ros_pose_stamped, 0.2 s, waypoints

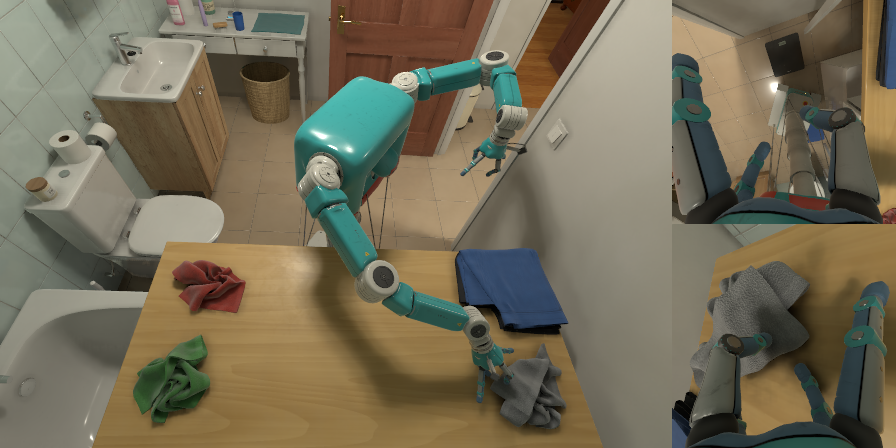R 730 -367 873, 69 -15 -71, -69 14 -70, 40, tips 0 -27 123, 93 0 112, 0 26 123, -94 0 110. L 417 210 1060, 0 0 -100, 87 -49 0, 50, tips 0 32 123, 96 0 108, 0 -32 123, -96 0 108. Base. Camera 393 -787 1881, -28 50 -82, 84 54 4
right_pose: {position: {x: 0.7305, y: -0.3669, z: 0.8733}, orientation: {x: -0.582, y: 0.718, z: -0.298, w: 0.237}}
right_gripper: {position: 0.0396}
right_thumb: {thumb_x: 0.0000, thumb_y: -0.0266, thumb_z: 0.1234}
right_index: {index_x: 0.0927, index_y: 0.0000, index_z: 0.1116}
right_middle: {middle_x: 0.0000, middle_y: 0.0264, middle_z: 0.1229}
right_ring: {ring_x: -0.0941, ring_y: 0.0000, ring_z: 0.1105}
left_pose: {position: {x: 0.4168, y: 0.2103, z: 1.0603}, orientation: {x: -0.863, y: -0.505, z: -0.002, w: 0.000}}
left_gripper: {position: 0.0501}
left_thumb: {thumb_x: 0.0000, thumb_y: 0.0317, thumb_z: 0.1233}
left_index: {index_x: 0.0959, index_y: 0.0000, index_z: 0.1083}
left_middle: {middle_x: 0.0000, middle_y: -0.0318, middle_z: 0.1231}
left_ring: {ring_x: -0.0960, ring_y: 0.0000, ring_z: 0.1084}
base: {forward: 0.0000, left: 0.0000, turn_left: 0.000}

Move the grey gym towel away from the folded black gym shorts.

right_pose: {position: {x: 0.7465, y: -0.3703, z: 0.8715}, orientation: {x: -0.582, y: 0.718, z: -0.299, w: 0.238}}
right_gripper: {position: 0.0395}
right_thumb: {thumb_x: 0.0000, thumb_y: -0.0261, thumb_z: 0.1234}
right_index: {index_x: 0.0956, index_y: 0.0000, index_z: 0.1089}
right_middle: {middle_x: 0.0000, middle_y: 0.0267, middle_z: 0.1230}
right_ring: {ring_x: -0.0968, ring_y: 0.0000, ring_z: 0.1078}
left_pose: {position: {x: 0.4169, y: 0.2105, z: 1.0602}, orientation: {x: -0.863, y: -0.505, z: -0.002, w: 0.000}}
left_thumb: {thumb_x: 0.0000, thumb_y: 0.0318, thumb_z: 0.1235}
left_index: {index_x: 0.0961, index_y: 0.0000, index_z: 0.1086}
left_middle: {middle_x: 0.0000, middle_y: -0.0322, middle_z: 0.1230}
left_ring: {ring_x: -0.0960, ring_y: 0.0000, ring_z: 0.1083}
